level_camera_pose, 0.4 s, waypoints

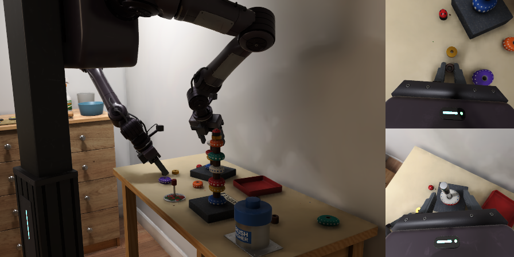R 69 317 1343, 27 82 51, 89 0 -46, 67. L -116 437 1364, 53 83 17, 30 0 -95, 19. Base. Camera 1214, 0 20 98, 100 2 0
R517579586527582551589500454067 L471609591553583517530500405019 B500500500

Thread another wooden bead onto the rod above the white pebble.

R515572581 L472599591553583517530500405000
